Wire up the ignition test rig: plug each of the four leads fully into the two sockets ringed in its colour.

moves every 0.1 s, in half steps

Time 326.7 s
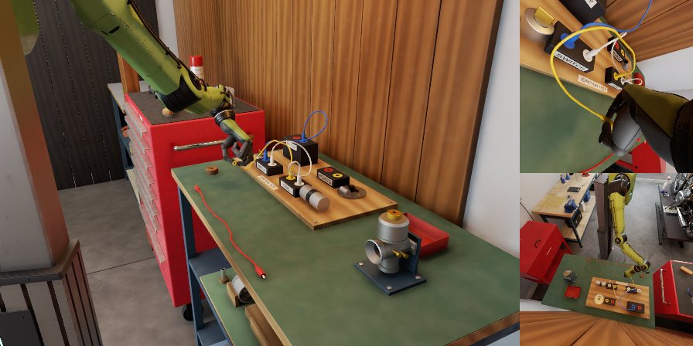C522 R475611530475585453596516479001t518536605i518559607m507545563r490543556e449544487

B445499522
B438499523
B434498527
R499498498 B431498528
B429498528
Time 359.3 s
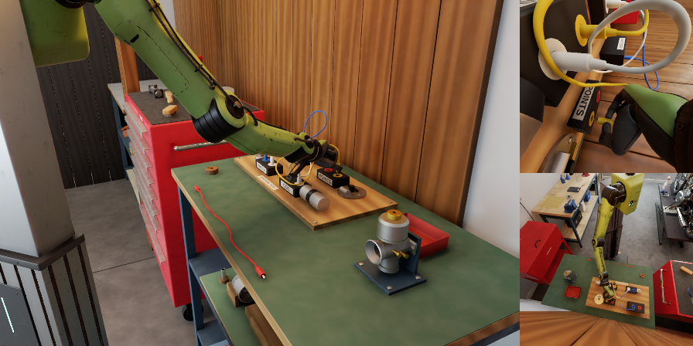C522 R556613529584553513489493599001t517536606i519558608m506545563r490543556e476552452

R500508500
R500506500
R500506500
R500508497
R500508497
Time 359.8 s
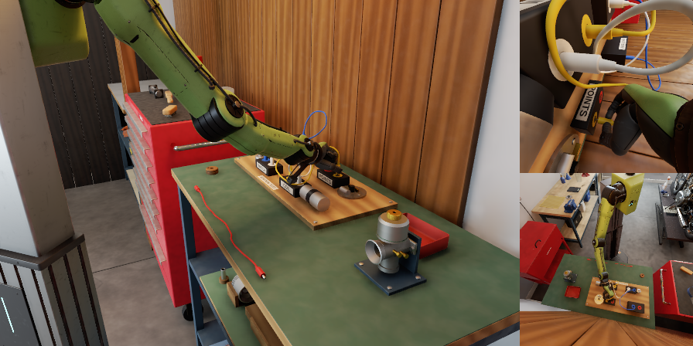C522 R556614529584553513489493599001t517536606i519558608m506545563r490543556e476552454

Rt501506497i501494497
Rt501507497i501493496
Rt502508496i501492496
Rt502509496i502491495
Rt502510495i502490495
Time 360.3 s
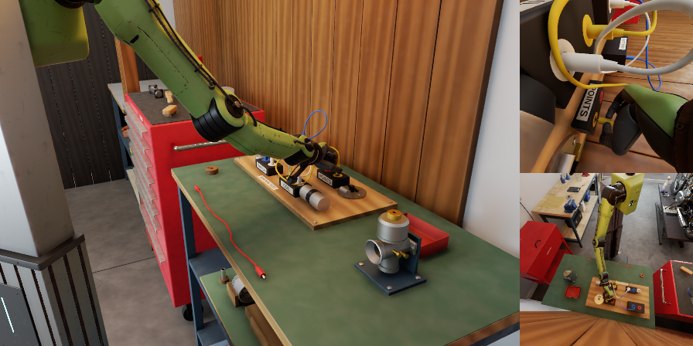C522 R556614529584553513489493599000t517536606i519558608m506545563r490543556e476552454

Rt502514493i502487493
R500508497t503521487i503480487m500500501r500500501
R500510497t504523485i503478484
R501512494t505523484i501477482
R501514494i504476482r500500499
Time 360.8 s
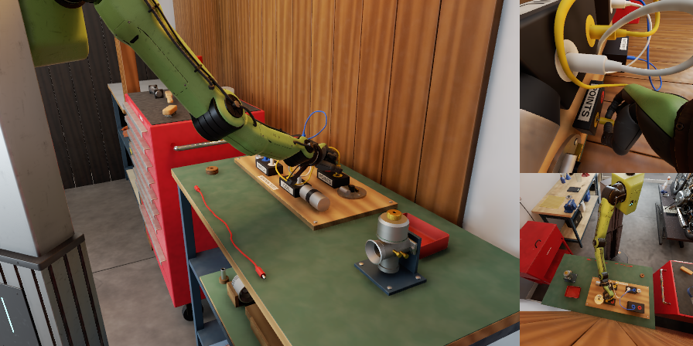C522 R556615529584552514489493599000t515538605i519559609m506545563r490543557e476552454

R500516497m500500499
R499520496
R501522494
R501526494
R499528496497502503500
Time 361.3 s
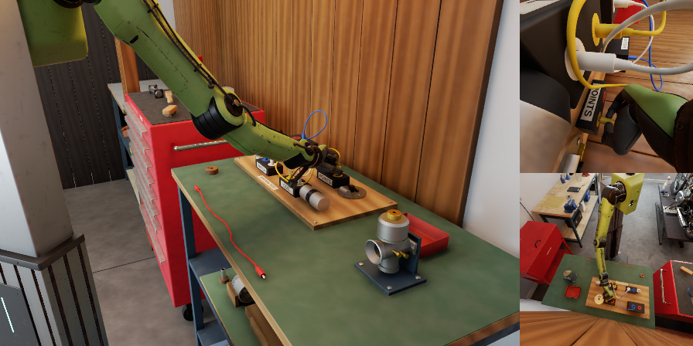C522 R557616529584552514489492599000t514538605i518559609m506545562r490543556e476552457

R498532494
R499528493
R498528491
R500528490
hold
R501522492
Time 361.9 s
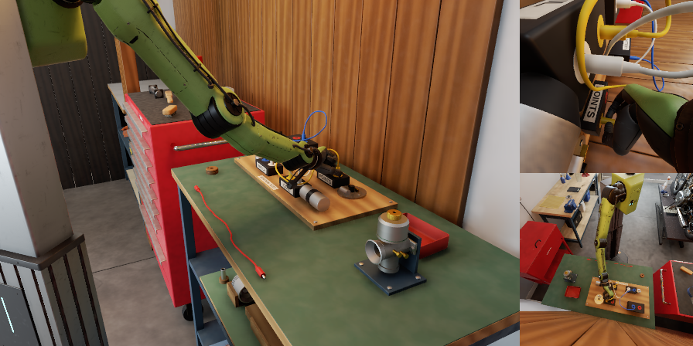C522 R556617529584552514489492599000t514538605i518559609m506545562r490543556e476552458

R501516494t507522485
R500510497t506516490i504482487m500499503r500499502
R500504497t505504497i502493495m500498507r500499505
R502500499t504494502i500503499m500499507r500498509
R500496500t503494501m500499508r500498508
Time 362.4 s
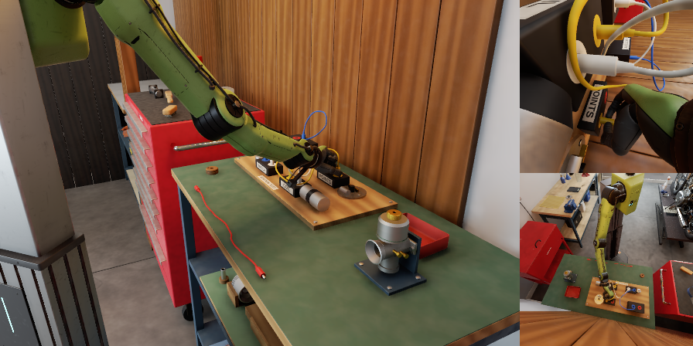C522 R556617529584553513489493599000t516537605i519559608m506543568r490541560e476552456

R500494500t502491502i498506500m500500506r500499505
R501492502t501495501m500499503r500500503
R501494502t500498500i499502500m500500502
Rr501500502
Ri500499500m500501501
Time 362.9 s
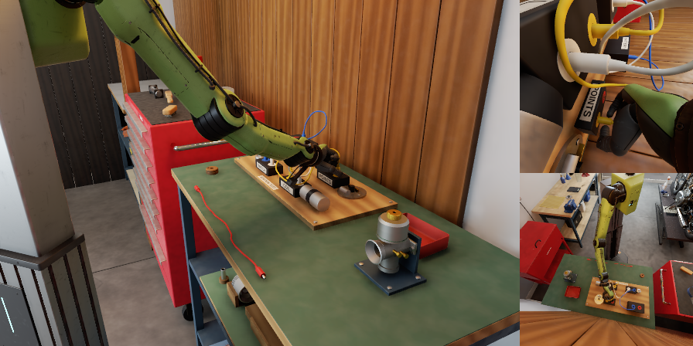C522 R557616529584553513489493599009t518530606i518565608m506543574r490540567e476552455

Rm500501501
R497498500t500499500i500501500
R486490499500496500500i500501500
R472482497500492500500r499500500
R459470495497492500500
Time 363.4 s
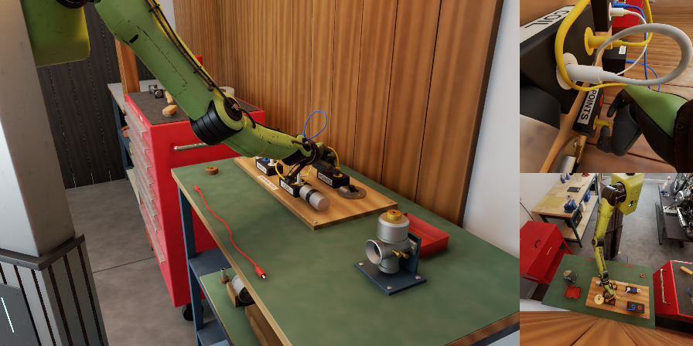C522 R553614529583553515486494599010t518529606i518565608m506544574r490540567e475553451

R453460497494494502500
R456448503491500505500
R459436510487506506500
R460424515484508503500r501500500
R460422515481510503500
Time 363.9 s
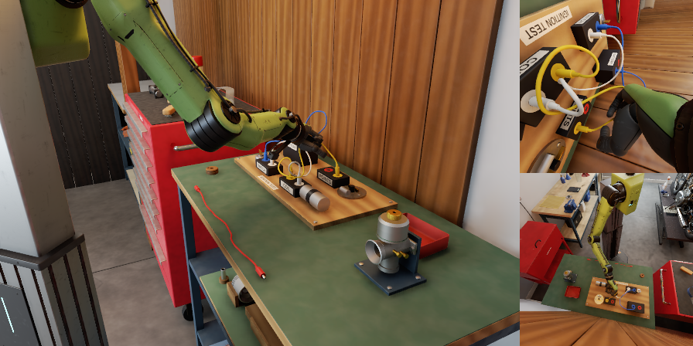C522 R543600529582558506489505599010t518529606i518565608m506543574r490540567e475552439

R457418520480506498500r500500499
R454418526478502495500
R452434530474496493500
R450446537471490493500i498504501
R452466540468486493500i498506501
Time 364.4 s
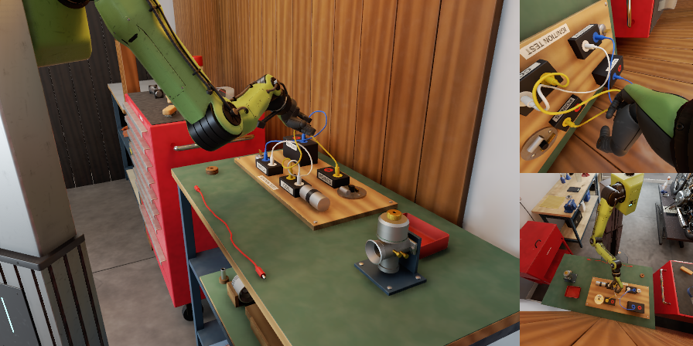C522 R535586533584554491490531595008t518529606i518562607m506544574r490540566e474554445

R461482538469482494500
R473500527469482497500
R488508520470484499500i500499500
R494508515476488499500
R495506512482490500500
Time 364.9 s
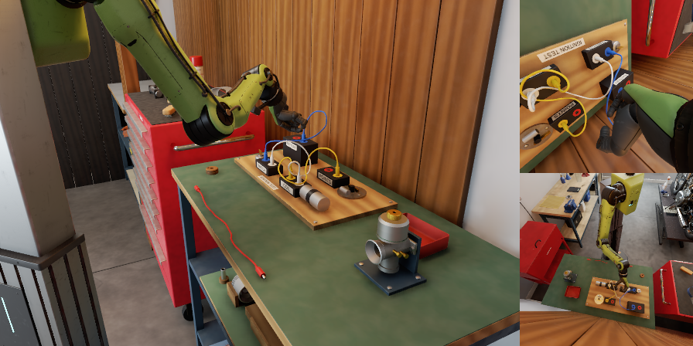C522 R530586539586550490479553582011t518529606i517566608m506544575r490540566e469556458

R495502507490494500500
hold
R498500501
hold
hold
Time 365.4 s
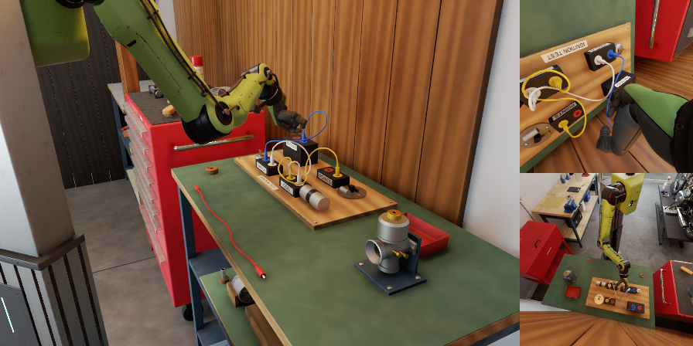C522 R530586539586549490477556580011t518529606i517565608m506544575r490540566e469556460

hold
B496500495
B486500482
B473501464
R500496490 B460502447
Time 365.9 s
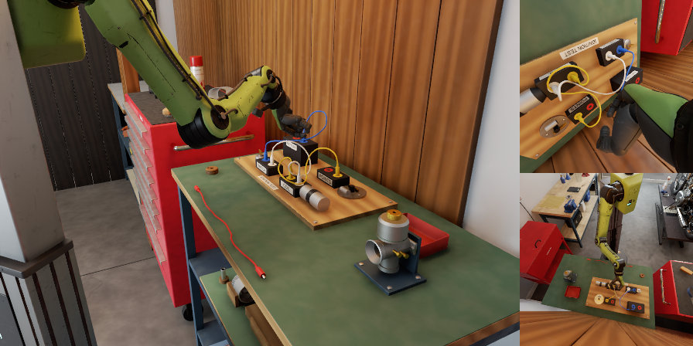C522 R533586524585549484483556581011t518529606i517565608m506544575r490540566e467556451

R498494486 B452503437
B450503435
B454503441
B463502453
B476501469
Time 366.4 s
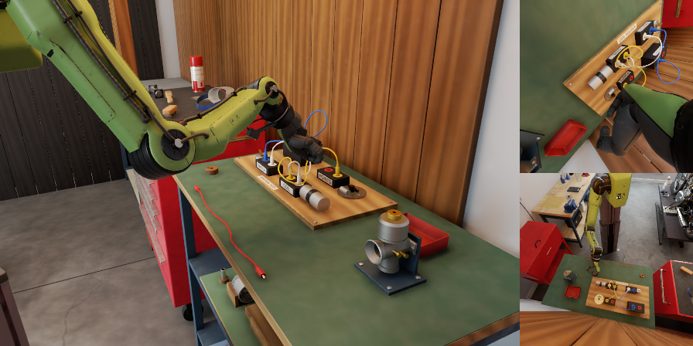C522 R534585468581549467500555583011t518529606i517565608m506544574r490540566e456556411

R504502507
R505504509
hold
hold
hold
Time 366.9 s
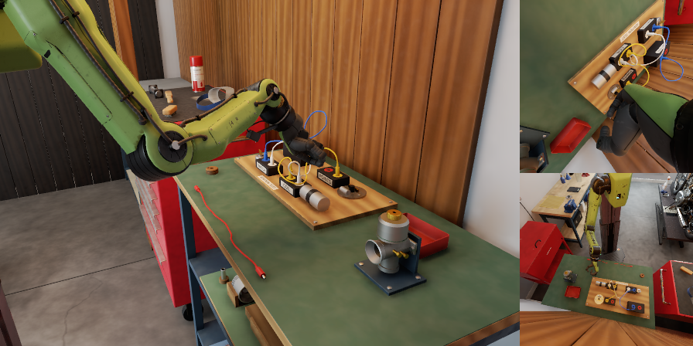C522 R535586468580549466500556583011t518529606i517565608m506544574r490540566e454556408

hold
R499498498
hold
hold
hold
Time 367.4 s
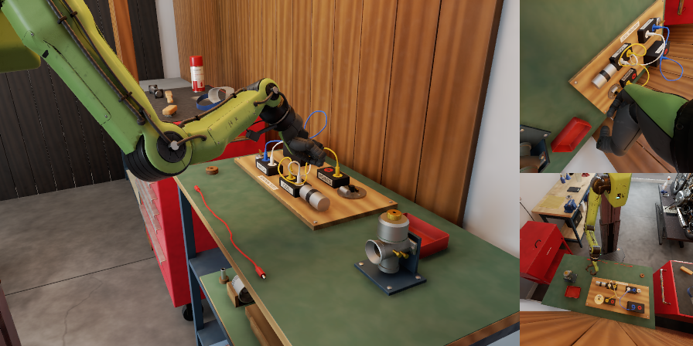C522 R535586467580549466501556583011t518529606i517565608m506544574r490540566e454556408

R499500498498500501500
R494510499492498506500
R488520502485496510500
R483530501477494516500
R480532501473492520500
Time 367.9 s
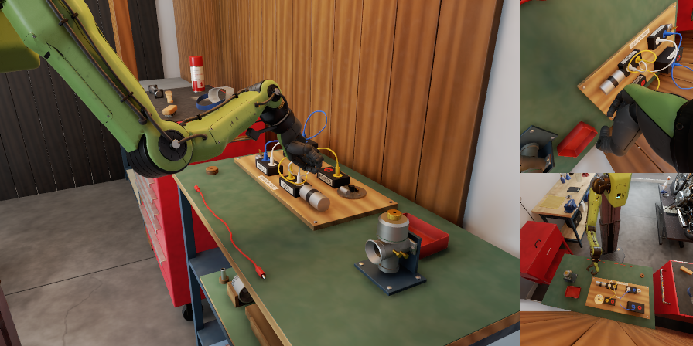C522 R532591467577552462493565575011t518529606i517565608m506544574r490540566e454556412

R479534497471492521500
R478534495471490524500
R476534494472490526500
R475532492472490526500
R475530489472490526500
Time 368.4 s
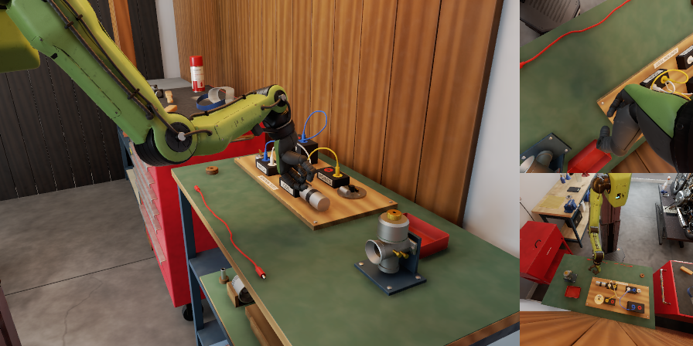C522 R526600465568557455471578555011t518529606i517565608m506544574r490540566e455555422

R477530488473490527500
R476528486473488527500
R476526486475488529500
R475524482475488529500
R476522481477488529500
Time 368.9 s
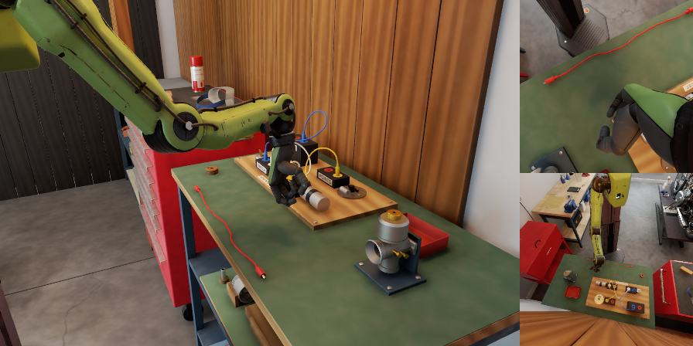C522 R519607460558563448446577532011t518529606i517565608m506544574r490540566e457552429

R475522479477488529500
R474520478479488531500
R472518476479488531500
R471518475480488532500
R471516472480488532500
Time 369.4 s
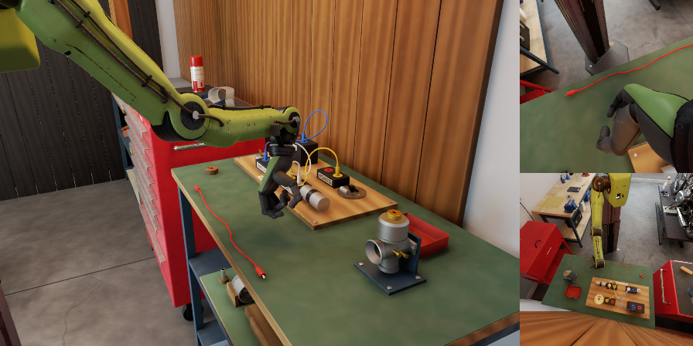C522 R512612454546567442423563511011t518529606i517565608m506544574r490540566e459548435

R472516469483488532500
R470514467483488532500
R469512466484488534500
R469510466487488534500
R468510464488486536500
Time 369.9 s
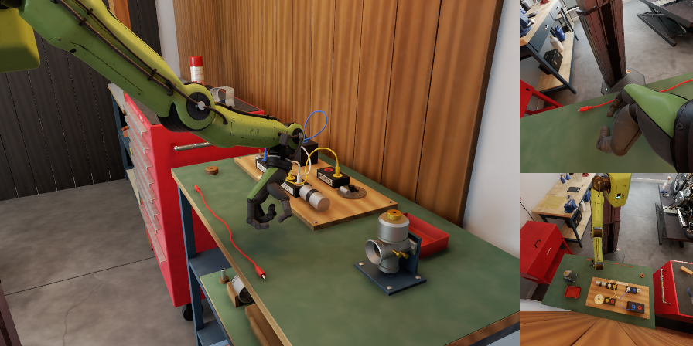C522 R503615445532571437407537495011t518529606i517565608m506544574r490540566e462544439

R467510463490486535500
R465510461491486536500
R468510462494486536500
R471510465497484537500
R473510465500484534500
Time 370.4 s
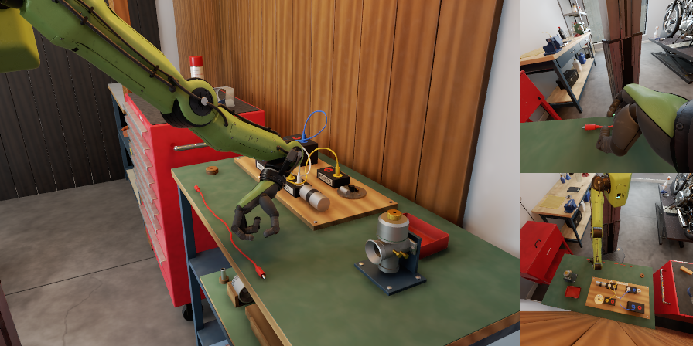C522 R495618435517576437402505480011t518529606i517565608m506544574r490540566e463542440

R476514468504482533500
R483516473509480529500
R489518481512478527500
R495516488514480520500
R500514497513482513500
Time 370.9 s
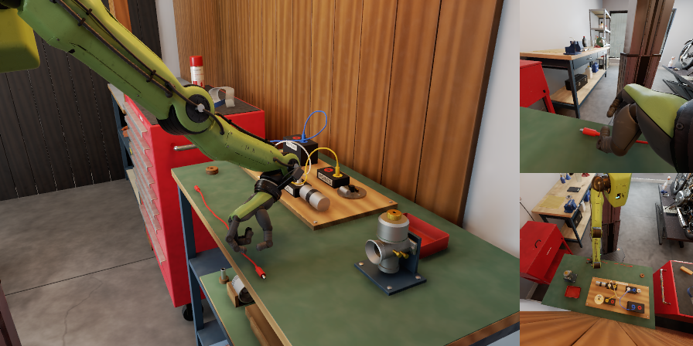C522 R491623430509584446409486462011t518529606i517565608m506544574r490540566e462545437

hold
R500502500503496500500
R500500500
hold
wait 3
R504504492
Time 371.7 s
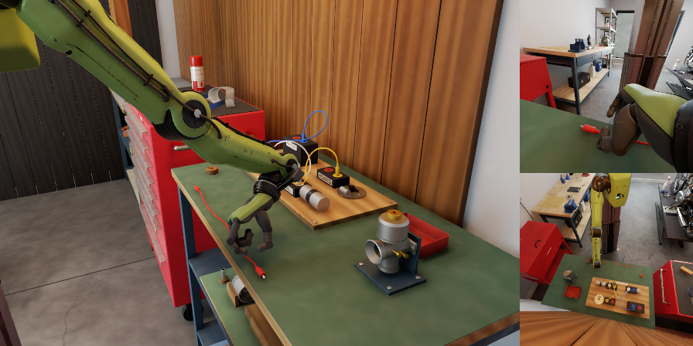C522 R491624430510585449410486459011t518529606i517565608m506544574r490540566e460547435

R509510482500500497500
R512518474501500492500
R513522471501500489500
R512526474503500487500
R509528482504500486500t500501500
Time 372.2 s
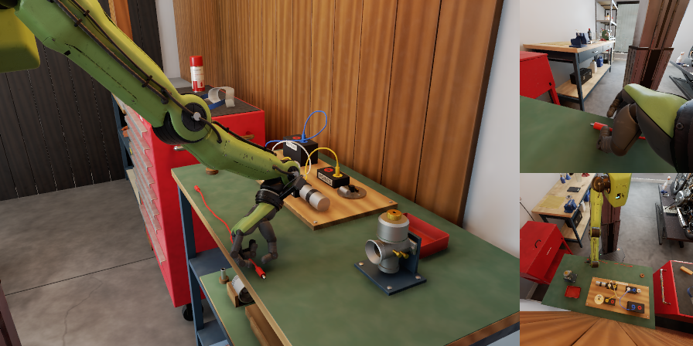C522 R494628424516585450409493459011t518529606i517565608m506544574r490540566e461548432

R505526491504498489500t500503499i501496498m500500499
R502520496504498492500t500502500i500498500m500499500
R500512500503500495500t500504499i501496499m500500499r500500499
Rt500507497i501493497m500500497r500500497
Rt500508497i501492497m500500497
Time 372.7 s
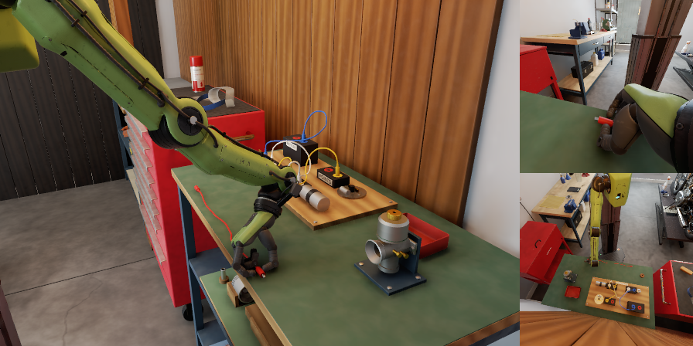C522 R495632423522585452409500458004t518533605i518561606m506544573r490540565e459550430

R500504500500500500500t500509496i501492496m500500497r500500497
Ri501494497m500500497r500500497
Rt501508497i501492497m500500497
Rt501508497m500500497r501500497
Rt501508497i502491497m500500497r501501497
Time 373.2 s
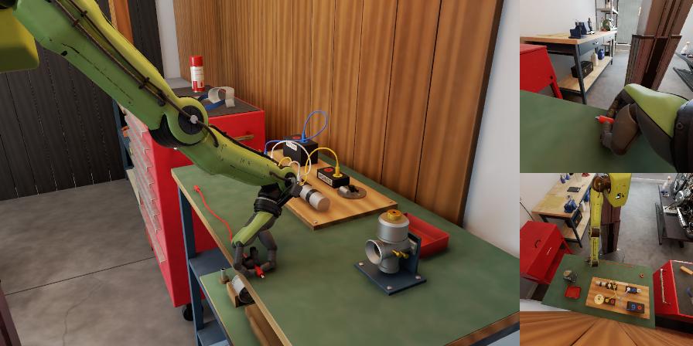C522 R495632423522585452409500458000t518537604i518559606m506543568r490540561e460549431

Rt501509496m500500497
R499500498i502490496m500500497r500501497
R499490496497502505500
R497478497494504508500m500501498r500501497
R501464504488510502500t501507497i501492496
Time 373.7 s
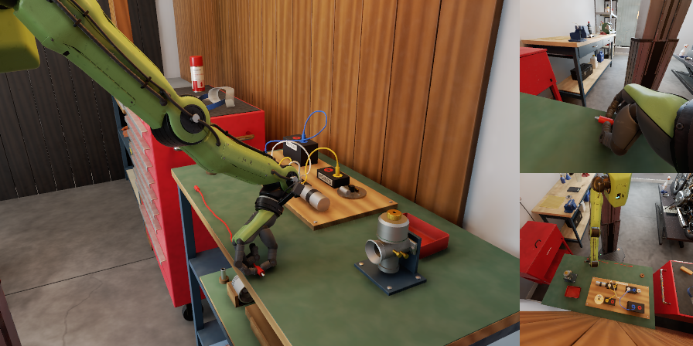C522 R495630423519584450409496459000t518537605i519558607m506544564r490542557e460549431

R503456516488514492500t500504499i500495498m500501498
R511450545492518481500t501503499i500496498m500501499r499501499
R517452574500518474500
R523454593507516471500
R522460596511514470500t501505498i501495498
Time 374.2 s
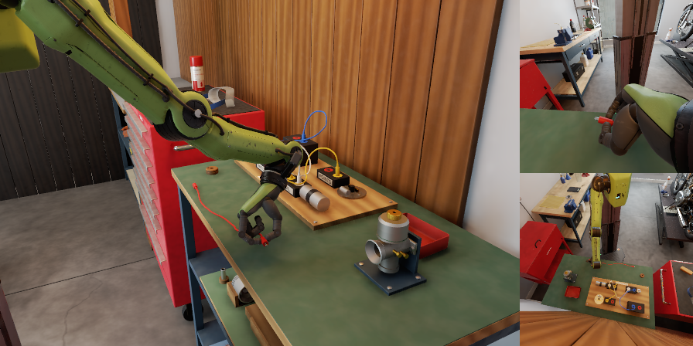C522 R499618436525579444404511473001t518536606i518558607m506545563r489543555e461547435

R521460597516512469500
R518458597518510472500
R514454595521508472500
R511452595522508474500
R510448593524508475500
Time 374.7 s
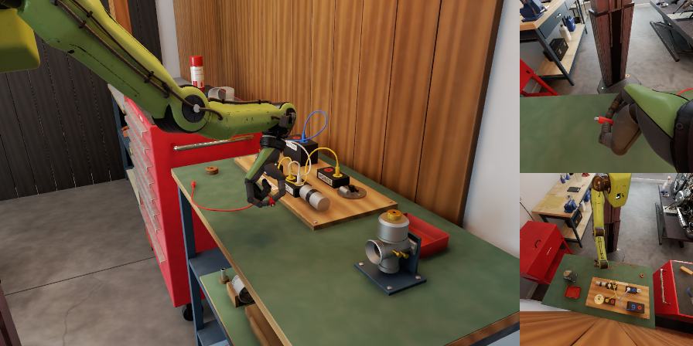C522 R504607462541579454409539486000t518536606i519558608m506545563r489543555e458545442

R509444592525508477500
R505442587525508477500
R501438585526508478500
R496434583527508480500
R492430582529508481500
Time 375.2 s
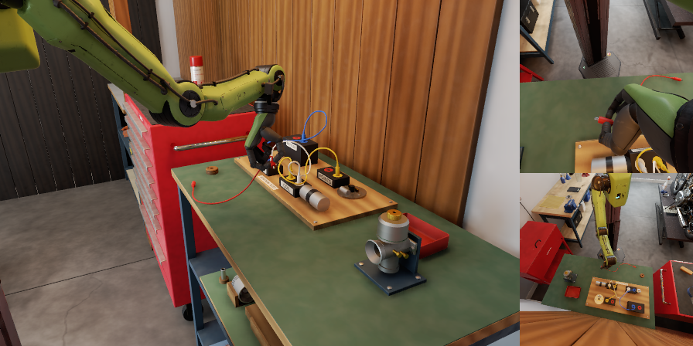C522 R506591485554578469418557504000t518536606i519558608m506545563r489543555e455544449

R491428577527508483500
R489424574528506484500
R486420571530506486500
R484420568530506486500
R483418564531506487500
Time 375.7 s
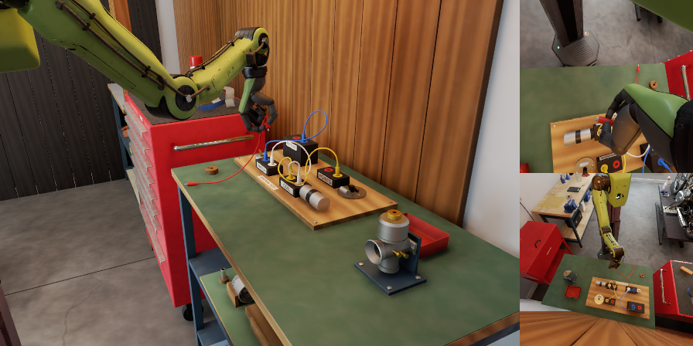C522 R503571505563576485428565525000t518536606i519558608m506545563r489543555e451542456

R480414563529506489500
R477412560531506490500
R476414556531506490500
R477418550529506491500
R480422545528506493500t500505498
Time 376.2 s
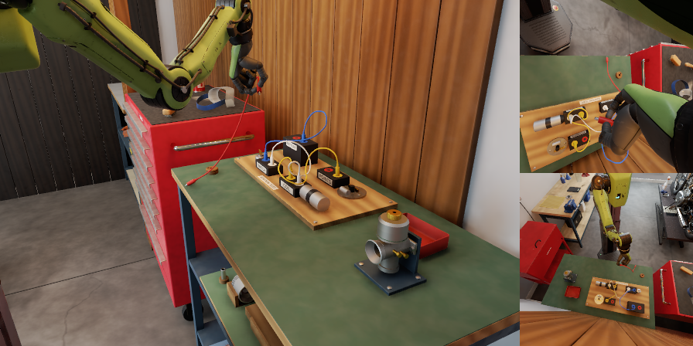C522 R498549520570572502436561546000t518536606i519558608m506545563r489543555e448537463

R482434538525504495500
R485450528519502495500
R490470516512502498500
hold
R500500500500500500500
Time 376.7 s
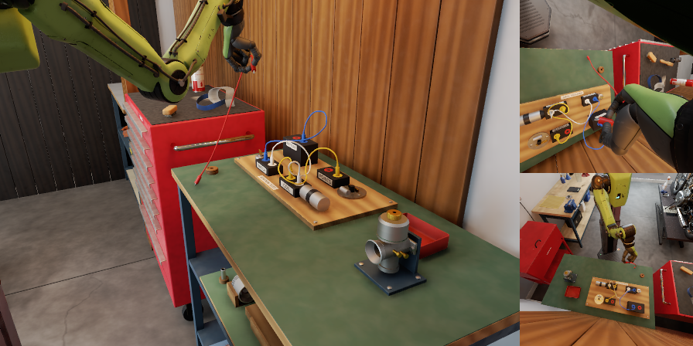C522 R495537527572569510439556556000t517536606i519558608m506545563r489543555e446535467

hold
hold
R500502500
R500506500e500506500
R500514500e500514500
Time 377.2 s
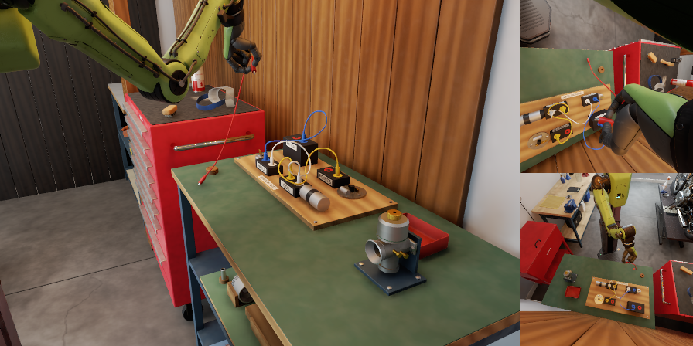C522 R495538527572568510439556556000t517536606i519558608m506545563r489543555e446535467

R500524500e500524500
R500532500e500532500
R500540500e500540500
R500546500e499546498
R500552500e497550497
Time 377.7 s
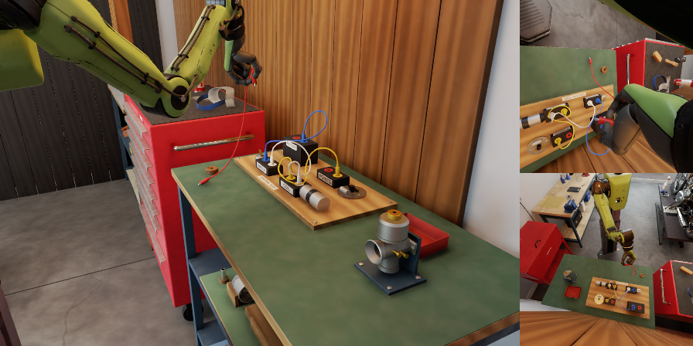C522 R495547527572569510439556556000t517536606i519558608m506545563r489543555e445544467

R500550500e499548498
R500546500e499546498
R500542500e500544500
R500544500e500544500
R500544500e500544500
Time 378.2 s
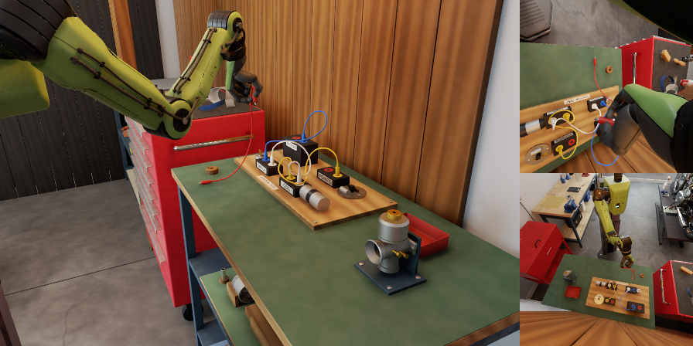C522 R495560527572568510439556556000t517536606i519558608m506545563r489543555e445556466

R498544501e499544498
R498542501e500542500
R497540500e500542500
R499542498e500544500
R500542500e500544500
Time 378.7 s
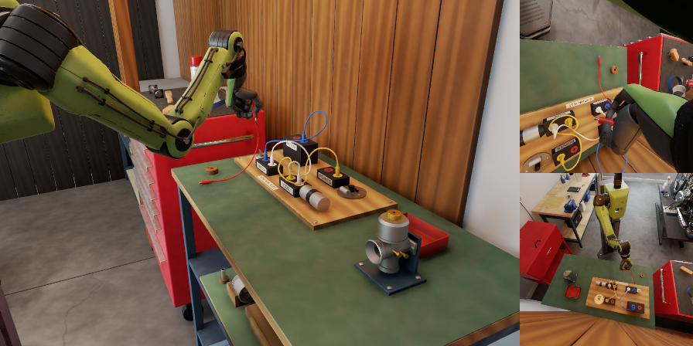C522 R495571527572569510439556556000t517536606i519558608m506545563r489543555e445568466

R500544500e500544500
R500542500e500542500
R500540500e500542500
R500542500e500544500
R500542500e500544500
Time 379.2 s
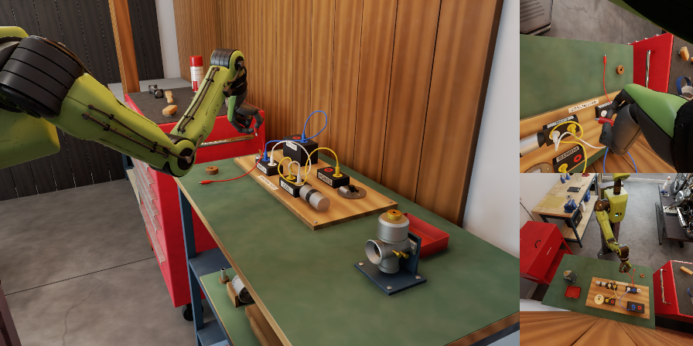C522 R495582527572568510439556556000t517536606i519558608m506545563r489543555e445579466

R500544500e500544500
R500542500e500544500
R500544500e500544500
R500542500e500544500
R498544501e500544500
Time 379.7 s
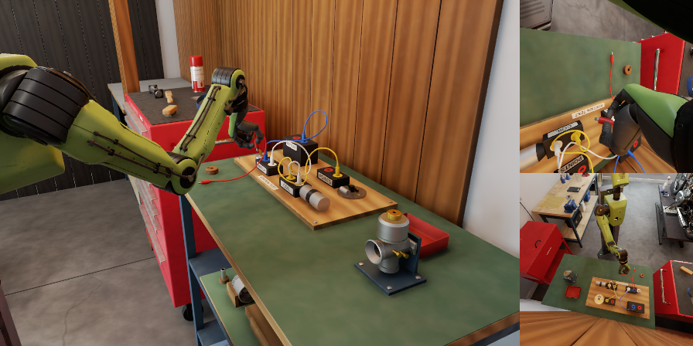C522 R495594527572568510439556556000t517536606i519558608m506545563r489543555e445590466

R498544501e500544500
R500544500e500544500
R500542500e500544500
R500544500e500544500
R500542500e500542500
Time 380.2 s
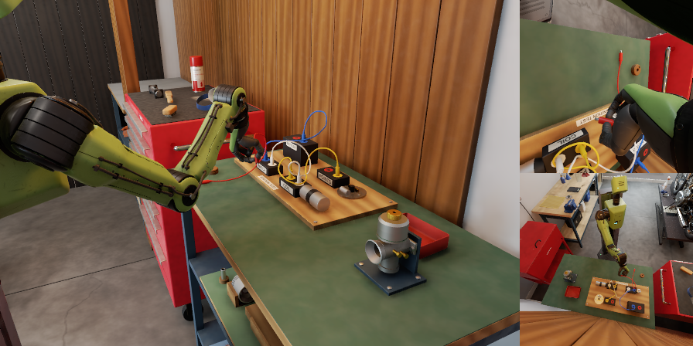C522 R495605527572568510439556556000t517536606i519558608m506545563r489543555e445602467

R500536500e501540502
R500526500e503534503
R500516500e503522503
R500508500
hold
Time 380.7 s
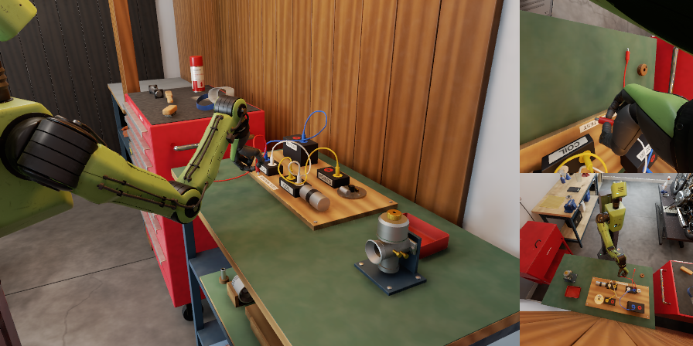C522 R495611527572568510439556556000t517536606i519558608m506545563r489543555e446609467

hold
hold
hold
R501494504506502498500
R502486509512504495500
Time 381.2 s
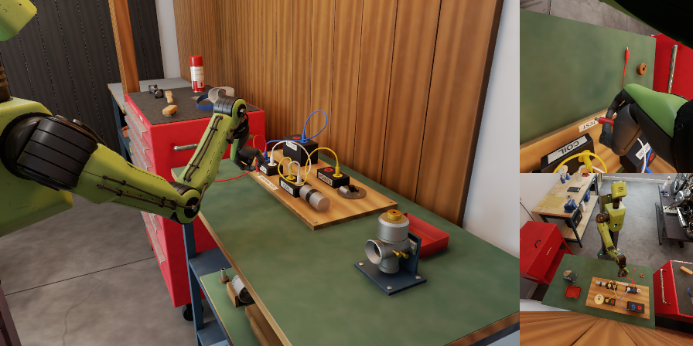C522 R496611527573567511440556558000t517536606i519558608m506545563r489543555e446609467

R506478513518508493500
R510474515524510491500
R513468518528512490500
R515464521532512489500
R518460522534512488500
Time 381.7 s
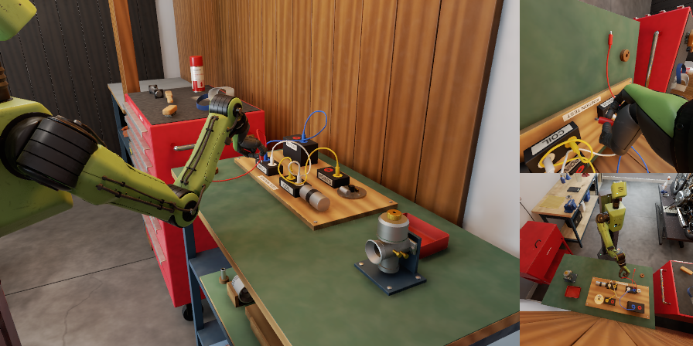C522 R499602532580558519451544575000t517536606i519558608m506545563r489543555e445610466

R521460522534512490500
R526460522534512490500
R532460523534514490500
R542466522534514490500
R554470525534516490500
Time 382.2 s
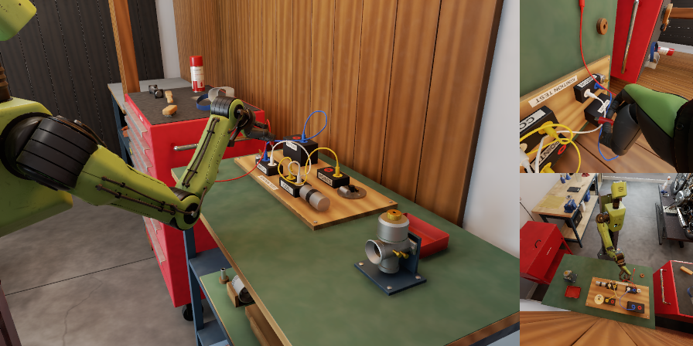C522 R508592538587544523464523590000t517536606i519558608m506545563r489543555e446611464

R571478527532518492500t501505497
R587482524529518494500t501507497i501494497
R598486520523518496500t501508496i501493496
R602488514518518500500t501509496i501492496
R604496507512518505500t502510495i502490495
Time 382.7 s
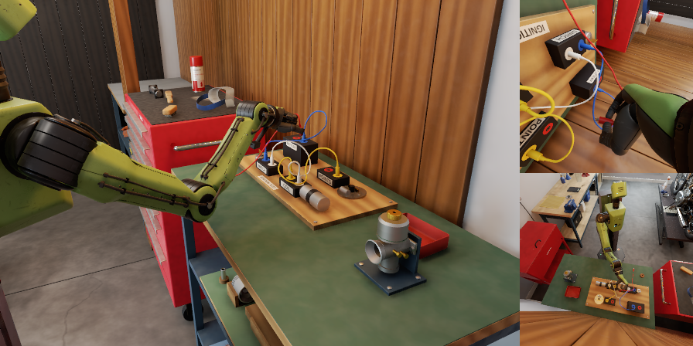C522 R532587543591537517480504598000t517537606i518558608m506545563r489543555e456605462

R602510501508518509500t502511494i502489494
R588542497503516510500
R567570493502512512500
R545586491500508510500
R525584492499506508500
